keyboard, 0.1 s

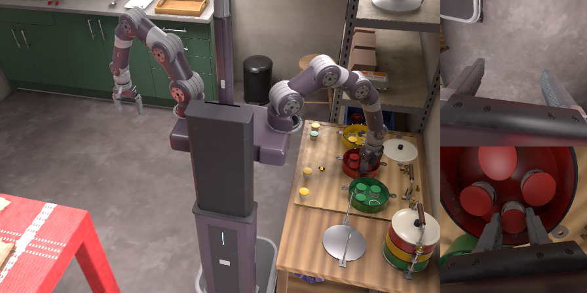R 587 1350 1332, 1 100 0, 87 -1 49, 41. L -468 1129 1539, 0 100 0, -96 0 27, 94. Base. Camera 1396, -3 67 75, 100 5 0

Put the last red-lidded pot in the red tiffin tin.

R> f1 z10
